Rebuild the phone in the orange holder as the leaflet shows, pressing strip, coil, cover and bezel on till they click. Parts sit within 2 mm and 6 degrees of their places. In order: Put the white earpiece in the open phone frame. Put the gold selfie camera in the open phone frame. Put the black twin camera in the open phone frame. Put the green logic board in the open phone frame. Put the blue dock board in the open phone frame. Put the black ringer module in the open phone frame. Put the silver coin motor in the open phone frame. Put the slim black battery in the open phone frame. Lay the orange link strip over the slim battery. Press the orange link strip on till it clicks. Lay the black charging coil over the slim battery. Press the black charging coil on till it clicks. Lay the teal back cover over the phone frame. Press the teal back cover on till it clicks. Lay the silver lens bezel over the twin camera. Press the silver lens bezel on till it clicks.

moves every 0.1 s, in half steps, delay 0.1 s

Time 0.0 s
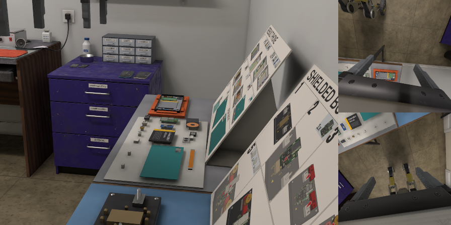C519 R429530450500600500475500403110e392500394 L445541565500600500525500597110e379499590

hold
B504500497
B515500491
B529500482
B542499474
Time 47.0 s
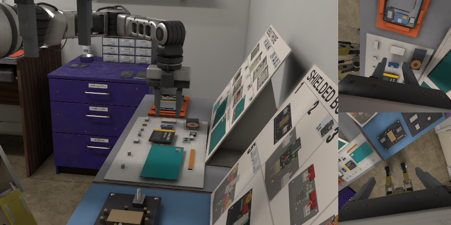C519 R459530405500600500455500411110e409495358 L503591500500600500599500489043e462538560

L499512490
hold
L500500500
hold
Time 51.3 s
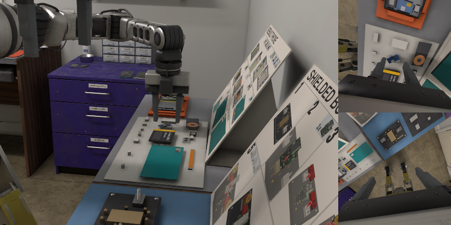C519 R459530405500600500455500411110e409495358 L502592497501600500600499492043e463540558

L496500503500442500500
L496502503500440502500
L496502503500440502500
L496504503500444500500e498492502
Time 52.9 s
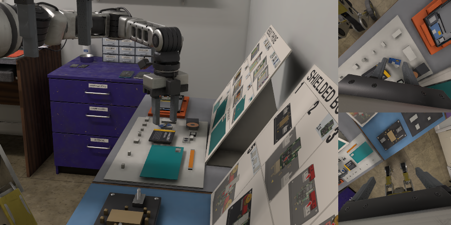C519 R459530405500600500455500411110e409495357 L501595498500600500584500554043e462539559

hold
hold
L500500500500500500460
L500500500500500500460
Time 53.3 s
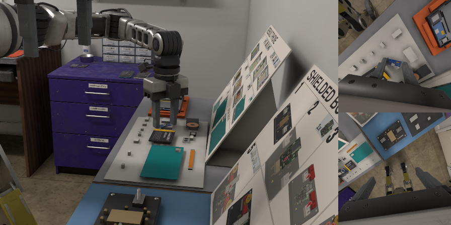C519 R459530405500600500455500411110e409495357 L501596498500600500584500554043e462539559

L500500500500500500467
hold
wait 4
L500486502
L501472510500504500500
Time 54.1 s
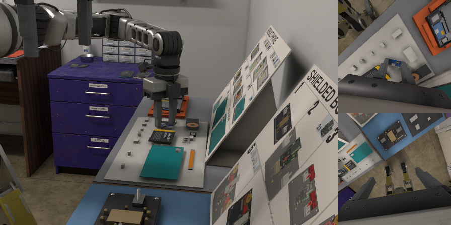C519 R459530405500600500455500411110e409495357 L501596498500600500584500554033e462539559

L504466540500526500500
L508468572500548500500
L509480592500558500500
L509496596500560500500
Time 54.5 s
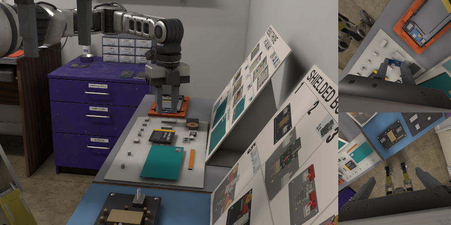C519 R459530405500600500455500411110e409495357 L502589509500600499595500532033e457536563

L508512588500562500500
L506522574502558500500
L505524548502536498500
L503520524
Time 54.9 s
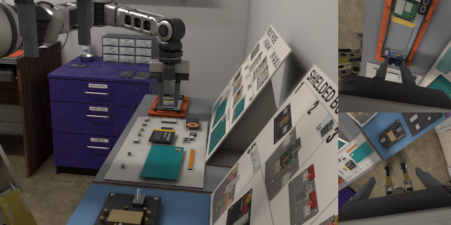C519 R459530405500600500455500411110e409495357 L504592527500600500600500491033e446530569

L501510510500502500500
hold
hold
hold
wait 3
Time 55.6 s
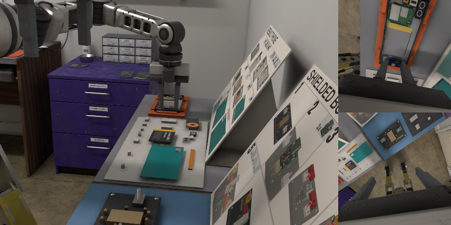C519 R459530405500600500455500411110e409495357 L504594529500600500599500488033e445529570

L500506500
L500508500
L500506500
hold
hold
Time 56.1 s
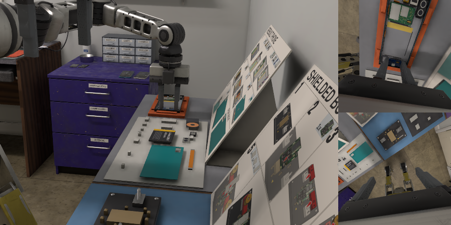C519 R459530405500600500455500411110e409495357 L504595529500600500599500488033e445529570

hold
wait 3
L500500500500500500515
L500500500500500500506
hold
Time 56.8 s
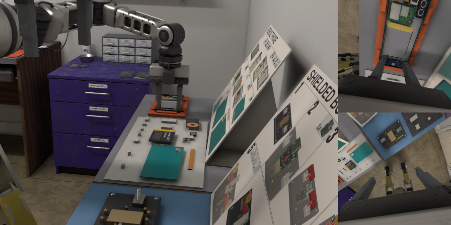C519 R459530405500600500455500411110e409495357 L504595529500600500599500488047e445529570

hold
hold
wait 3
L500486500e498508502
L503474492500500500486
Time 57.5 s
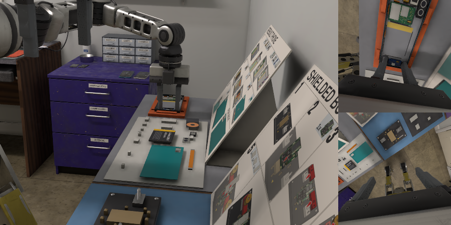C519 R459530405500600500455500411110e409495357 L504595529500600500599500488039e445529570

L516472457500502500500
L530476423
L535486406500502500500
L536496400500502500500
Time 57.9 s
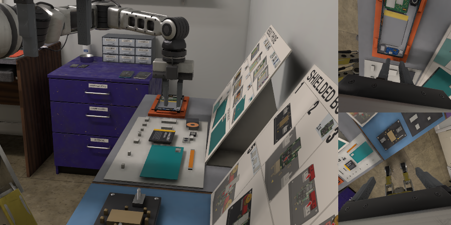C519 R459530405500600500455500411110e409495358 L507590520500600499599500487025e452534567

L536500398500502500500
L536502400500502500500
L530516415500504498500
L523530432e539516450
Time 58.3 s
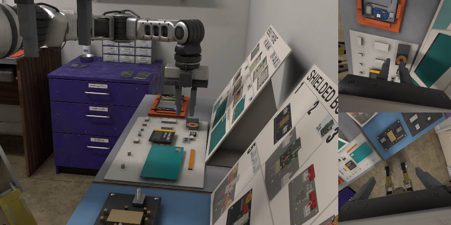C519 R459530405500600500455500411110e409495358 L514589501500600499599500486025e469541553

L514532458
L509524479
hold
L502504498
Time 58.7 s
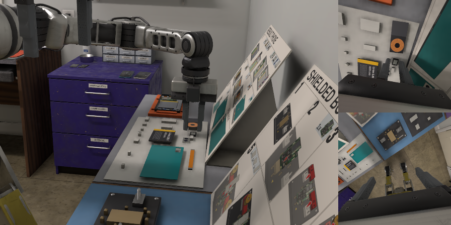C519 R459530405500600500455500411110e409495358 L519595488501600500599499484025e475544545

hold
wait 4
L500506500
L500512500500500502500
hold
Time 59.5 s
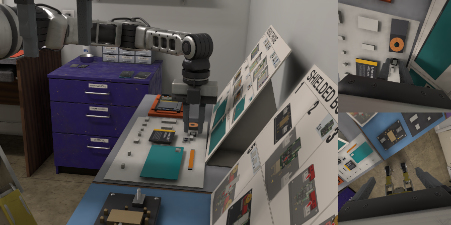C519 R459530405500600500455500411110e409495358 L520596487501600499599499484025e475544545

hold
hold
L500500500500500500475
hold
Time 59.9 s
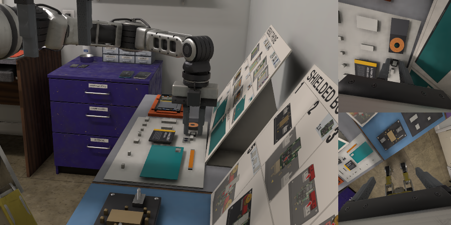C519 R459530405500600500455500411110e409495358 L519597487500600499599500484025e475545545

hold
hold
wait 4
L500486500
L497472506
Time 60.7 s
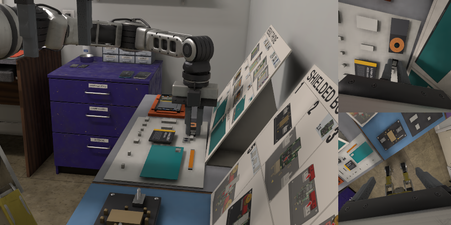C519 R459530405500600500455500411110e409495358 L519597487500600500599500484015e475545545

L484462532
L472460558
L462474574500498500500
L457492579
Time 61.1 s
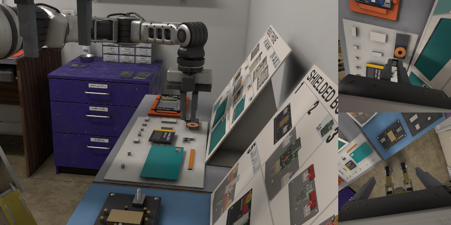C519 R459530405500600500455500411110e409495358 L515589496500600499599499485015e471542550

L457500581500498502500
L457502581500498502500
L459500581500498500500
L459500581500498500500
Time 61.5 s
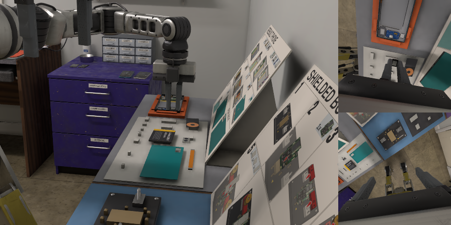C519 R459530405500600500455500411110e409496358 L505589514500600499599500486015e456536564

L462510574
L470518563500498500500
L480520541
L489518522
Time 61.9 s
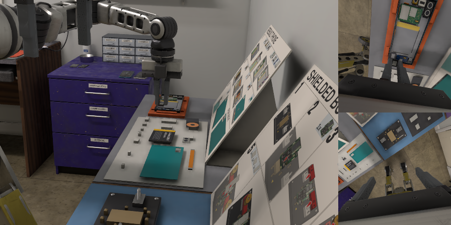C519 R459530405500600500455500411110e409496358 L498591527500600499599499487015e441529571

L495510509
hold
hold
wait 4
L502504500
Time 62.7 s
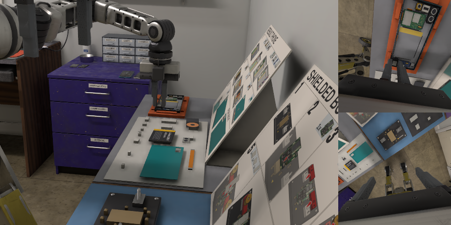C519 R459530405500600500455500411110e409495358 L497593530500600499599500488015e439527572

L502508502500498502500
hold
L500502500
hold
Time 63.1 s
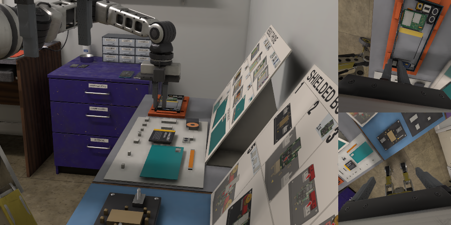C519 R459530405500600500455500411110e409495358 L497594530499600499599500489015e439528572

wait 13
L500502498502502498500
L500502498504502497500
hold
hold
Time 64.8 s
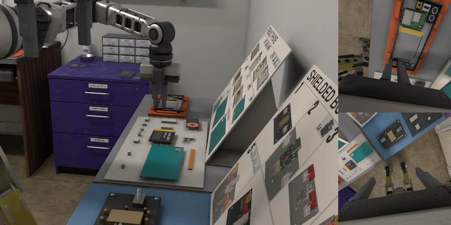C519 R459530405500600500455500411110e409495358 L497594530501600501599499488015e439528572

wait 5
L498500500500500500514
L498500500500500500506
L500500500
hold
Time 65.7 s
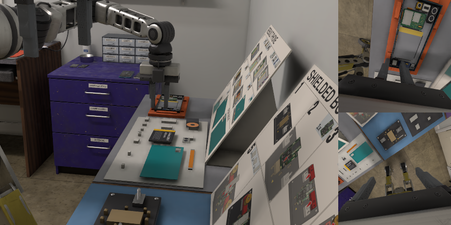C519 R459530405500600500455500411110e409495358 L497594530501600501599499488020e439528572

hold
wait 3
L500488498
L496476488500500500503
L487472453
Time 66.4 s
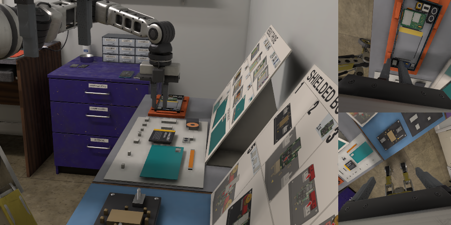C519 R459530405500600500455500411110e409495358 L497594530501600501599500488021e439528572

L478478416500500500497
L474488399
L473498397498500500500
L473500397
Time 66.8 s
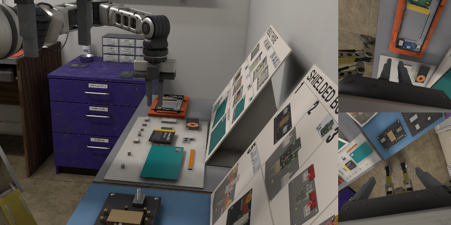C519 R459530405500600500455500411110e409495358 L493589514501600501599499488019e446531569

L473502397498500502500e574532451
L476512400e573532443
L477522408e565532442
L483524438
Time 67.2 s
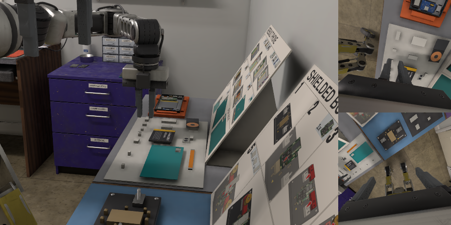C519 R459530405500600500455500411110e409495357 L488590492500600500599500488019e462538559

L492518469
L497512490
hold
hold
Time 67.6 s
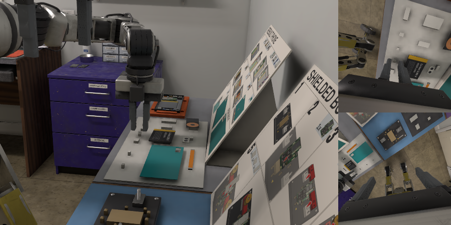C519 R459530405500600500455500411110e409495357 L485594483500600500599500488019e468542553

hold
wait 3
L500508502500498500500
L500514502
L500510502
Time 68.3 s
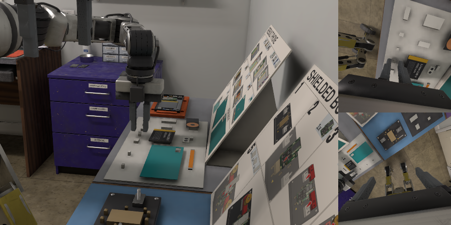C519 R459530405500600500455500411110e409495357 L485595483500600500599500488019e468542553

L500504500
hold
hold
L500500500500500500481
hold
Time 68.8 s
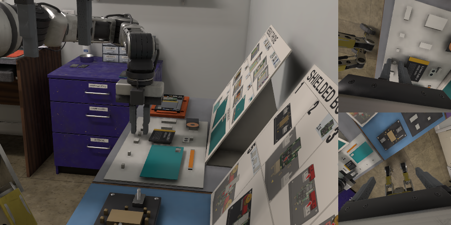C519 R459530405500600500455500411110e409495357 L485596483500600500599500489019e468543553

hold
hold
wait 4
L500486502
L505472507
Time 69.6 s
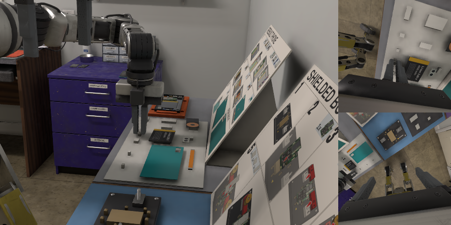C519 R459530405500600500455500411110e409495357 L485596483500600500599500489008e468543553

L521466533
L537468563
L546482580
L546494582
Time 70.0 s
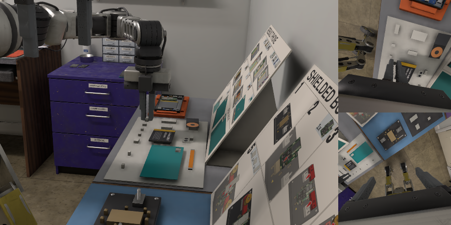C519 R459530405500600500455500411110e409495357 L491589493500600500599500489008e464539558

L546500584
L546500584
L548500584
L548502582
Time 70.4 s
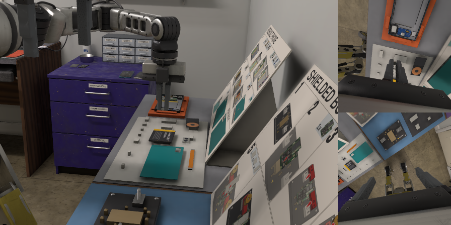C519 R459530405500600500455500411110e409495357 L500589509500600500599500488008e454534565

L543510575
L535518564
L524520543
L511518523
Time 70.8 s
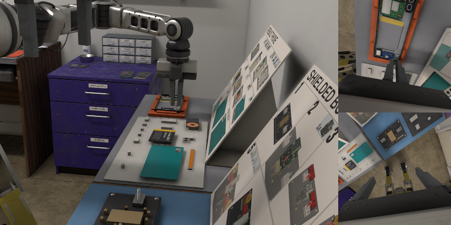C519 R459530405500600500455500411110e409495357 L509591527500600500599500488008e450532568

L503512510
hold
hold
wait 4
L502502498
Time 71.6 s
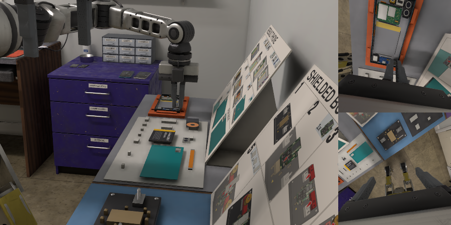C519 R459530405500600500455500411110e409495357 L510593529500600500599500489008e450532568

L502506498498500498500
L500506500
hold
hold
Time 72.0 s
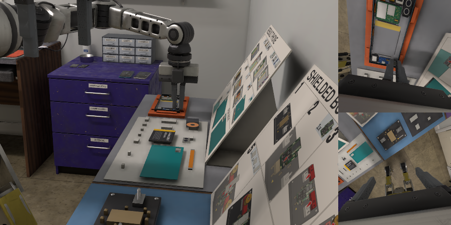C519 R459530405500600500455500411110e409495357 L510594529501600499599499489008e450532568

hold
hold
hold
hold
hold
L498500500500500502500
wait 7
L500500500500500500514
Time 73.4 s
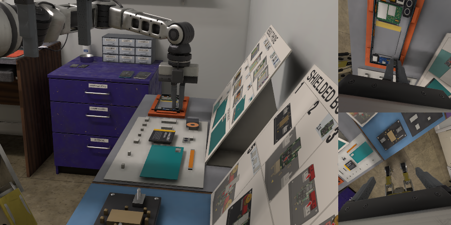C519 R459530405500600500455500411110e409495357 L510594529500600499599500489008e450532568

L500500500500500500507
hold
hold
hold
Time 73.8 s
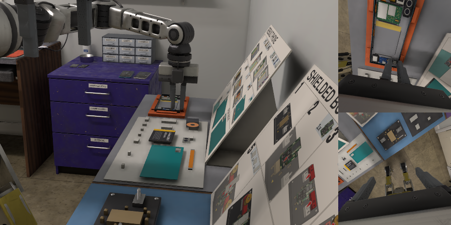C519 R459530405500600500455500411110e409495357 L510594529500600499599500489015e450532568

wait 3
L500488498
L499474490502500500540
L492474459500500500540
L484482428500502500532
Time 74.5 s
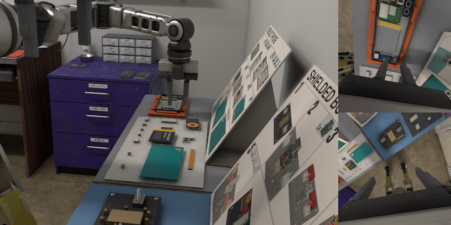C519 R459530405500600500455500411110e409495357 L510591527500600500599500489048e450532568

L480488412
L479494408500502500500
L481500408
L481502408500502500500
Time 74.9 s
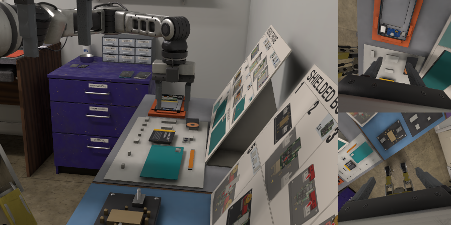C519 R459530405500600500455500411110e409495357 L506589510500600500599500487065e457536563

L481500408500502500500e550520455
L479500408e550516451
L483512420500502500500
L485524433
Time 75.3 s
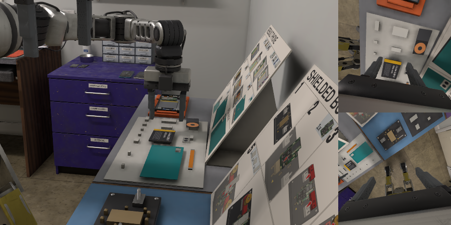C519 R459530405500600500454500411110e409495357 L502589488500600500599500486065e468541553

L490526457498502500500
L493520477
L497510490
L499502496500500500500
